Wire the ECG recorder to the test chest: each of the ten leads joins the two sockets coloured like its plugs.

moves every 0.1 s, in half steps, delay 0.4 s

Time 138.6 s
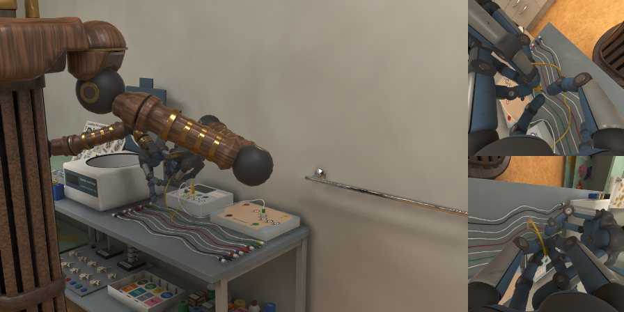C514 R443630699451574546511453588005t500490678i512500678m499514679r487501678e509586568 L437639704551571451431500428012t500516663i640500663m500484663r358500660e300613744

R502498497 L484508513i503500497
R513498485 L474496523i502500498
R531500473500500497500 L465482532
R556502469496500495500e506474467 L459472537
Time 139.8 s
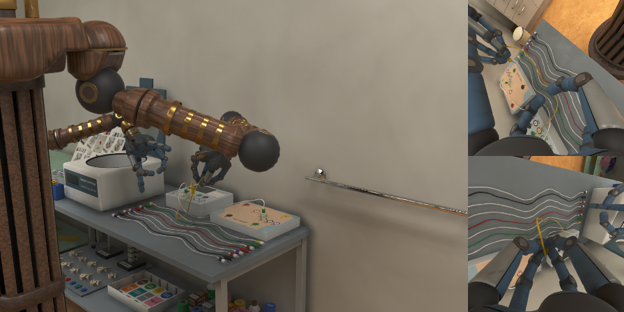C514 R476635696465586537504462592005t500490678i512500678m499514679r487501678e515572566 L420631720552570451425510435013t500516663i646500658m500484663r354500657e283607743

R630520528482502470500e510458583 L440466561527536475500
R629520529482502470500e505464584 L462478540519526484500
R622520528482504470500e500470580 L482488519509514491500
R602516523487502474500e497478574 L493496507
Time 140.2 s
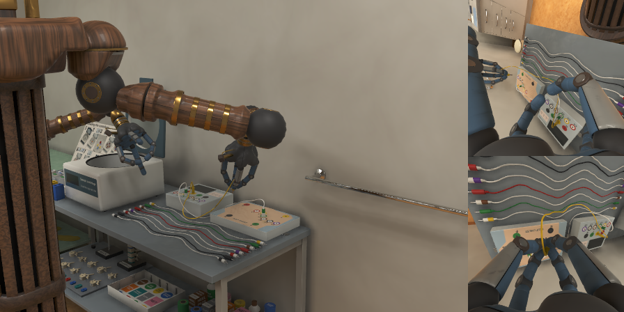C514 R506639702484596525500475597005t500490678i512500678m499514679r487501678e519560581 L404622737552570451415541468013t500516663i646500658m500484663r354500657e271599743

R576512517489502480500e494488557 L497498500502502501500
R545506509495502487500e495494538
R519508504
R513516506 L499498494
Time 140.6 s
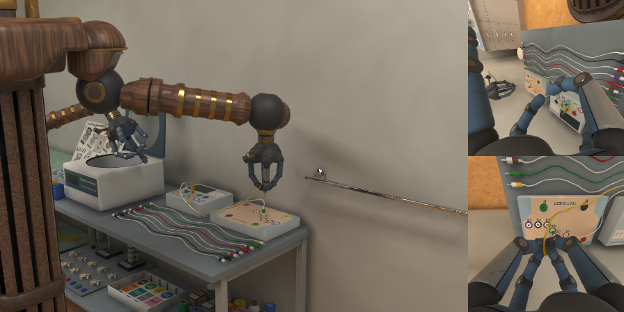C514 R532644708503599513497487599005t500490678i512500678m499514679r487501678e519553596 L399620743552570451416551483013t500516663i646500658m500484663r354500657e268597743

R515530513500500497500
R521546522
R526554528
R528552527
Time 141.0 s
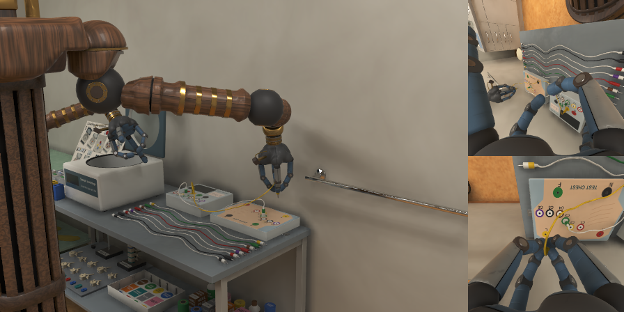C514 R540646710508599510497490599005t500490678i512500678m499514679r487501678e519553602 L399619743551571451415550484013t500516663i646500658m500484663r354500657e268596743

R523542523e482526546
R512526514e487514532
R507510505
R503502500
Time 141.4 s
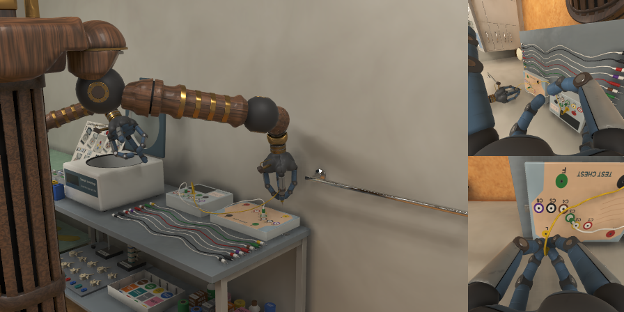C514 R545658716509599509497491600005t500490678i512500678m499514679r487501678e515560611 L399620743551571451415550483013t500516663i646500658m500484663r354500657e268596743

L500498497
hold
hold
hold
